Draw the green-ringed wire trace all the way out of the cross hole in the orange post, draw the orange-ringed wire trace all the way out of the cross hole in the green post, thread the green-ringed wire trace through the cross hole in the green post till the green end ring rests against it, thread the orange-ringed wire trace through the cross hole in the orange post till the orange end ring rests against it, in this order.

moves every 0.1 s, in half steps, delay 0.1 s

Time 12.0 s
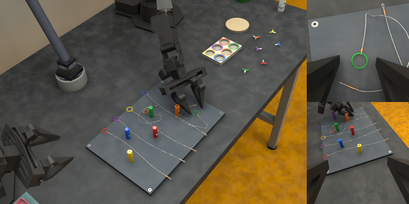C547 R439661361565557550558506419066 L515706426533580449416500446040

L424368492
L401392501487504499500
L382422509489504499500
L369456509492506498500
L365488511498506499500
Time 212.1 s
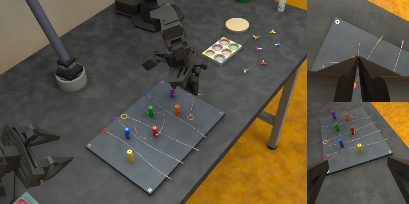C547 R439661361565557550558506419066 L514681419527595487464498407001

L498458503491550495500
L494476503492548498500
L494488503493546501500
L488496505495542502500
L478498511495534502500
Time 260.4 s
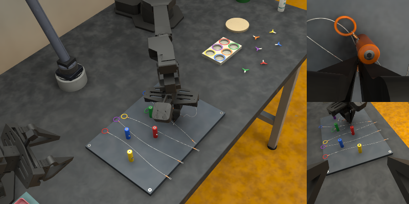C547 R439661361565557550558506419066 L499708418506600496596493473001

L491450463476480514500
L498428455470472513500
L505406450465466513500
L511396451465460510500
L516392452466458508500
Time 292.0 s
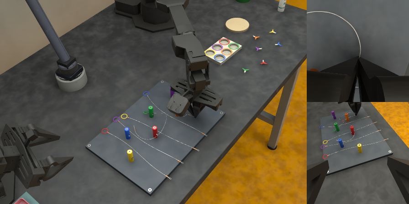C547 R439661361565557550558506419066 L515707419500600497577498436000

L522474481490544494500
L520472481490540494500
L520472481490538494500
L520472481490534494500
L520474481490534494500
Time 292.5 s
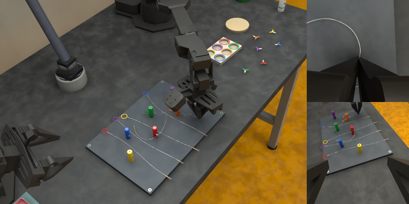C547 R439661361565557550558506419066 L518707418501600494554494416000

L518474480490532494500
L516476479490532494500
L515474481490532494500
L515474481487532495500
L517472482487530495500
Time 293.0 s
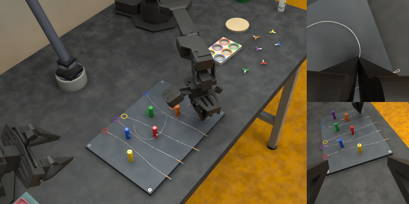C547 R439661361565557550558506419066 L519707416502600491533491406000

L516472484489524496500
L514470487492518498500
hold
hold
hold
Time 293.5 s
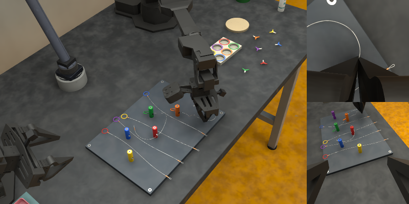C547 R439661361565557550558506419066 L521706414502599488516488402000

hold
hold
hold
hold
hold
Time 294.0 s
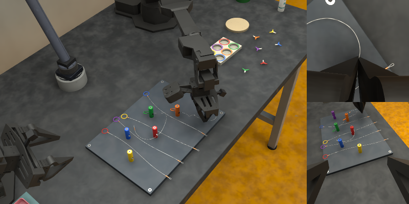C547 R439661361565557550558506419066 L521706414501599488516488402000

hold
hold
hold
L507462492492494498500
L504450493491488500500
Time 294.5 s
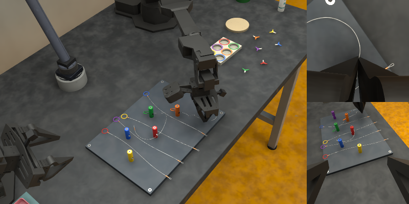C547 R439661361565557550558506419066 L521706414501599488516488402000

L498450499493478501500
L494450506496472500500
L492450509497468501500
L491450508497468501500
L489452508496468503500
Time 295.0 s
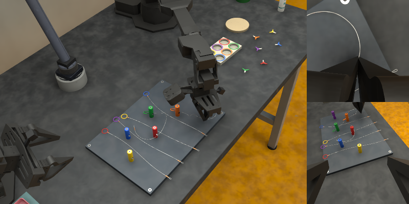C547 R439661361565557550558506419066 L521706416502600490530490405000

L489452508495468504500
L488452505495472504500
L488452500494478503500
hold
L492450493491494500534
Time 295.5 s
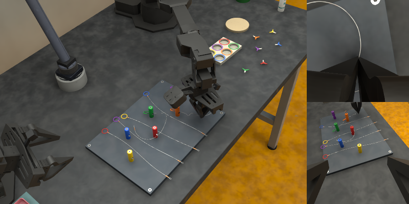C547 R439661361565557550558506419066 L519707419500600494550495414000

hold
hold
hold
hold
hold
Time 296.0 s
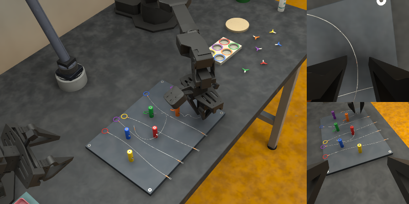C547 R439661361565557550558506419066 L519707419500600495552495414029

hold
hold
hold
hold
L497452489
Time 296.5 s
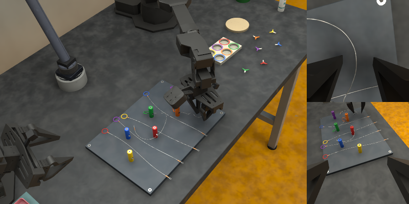C547 R439661361565557550558506419066 L519707419500600495552495414034

hold
hold
hold
hold
hold
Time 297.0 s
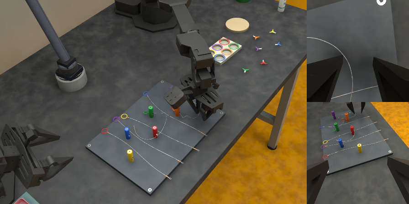C547 R439661361565557550558506419066 L519707419500600495552495414034

L500442488
L500430488488500498500
L500410488486502497500
L498388487482508495508
L491370488483514493500
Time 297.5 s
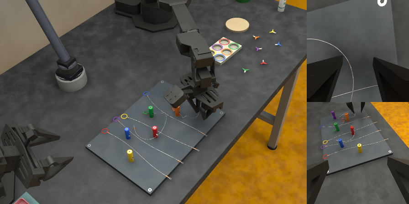C547 R439661361565557550558506419066 L518705420500600495552496414034

L484360488483522493515
L473358494484532496500
L465360501486540497512
L464368507489546496500
L464380512491548492504
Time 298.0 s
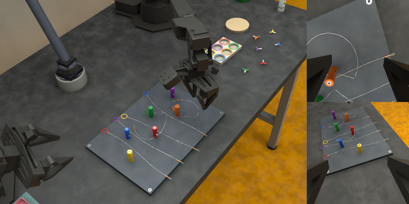C547 R439661361565557550558506419066 L516691420501600493538493408062

L462398515493548487500
L461416517495546484500
L459432516497544480500
L459446516498544478500
L463452513495544476500
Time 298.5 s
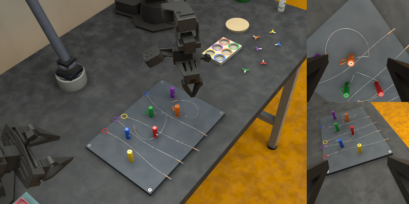C547 R439661361565557550558506419066 L509680423505600494506494400066

L464452514493544475500
L466452515491544475500
L468454516490544474500
L468454516487546474500
L467454518484546475500
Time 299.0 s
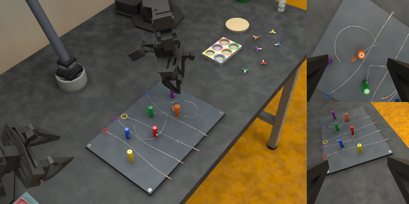C547 R439661361565557550558506419066 L503679426519598493476497403066

L465456517483546477500
L463458516483546477500
L464460514482546479500
L466460515480546479500
L468460516477546480500
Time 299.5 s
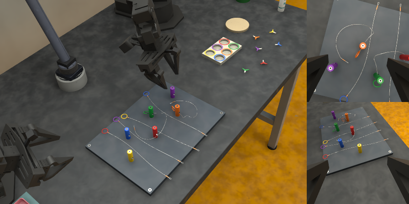C547 R439661361565557550558506419066 L496678429530593480447499415066

L469460515477546480500
L467462514476546482500
L463464513476548482500
L463466513475548484500
L463466513474546485500
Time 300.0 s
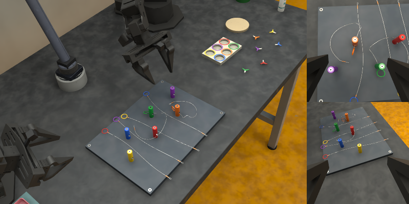C547 R439661361565557550558506419066 L490677432532586461423500436066

L464468512475544488500
L467468509476538489500
L474468506482530492500
L481468505484522496500
L487468502488514498500
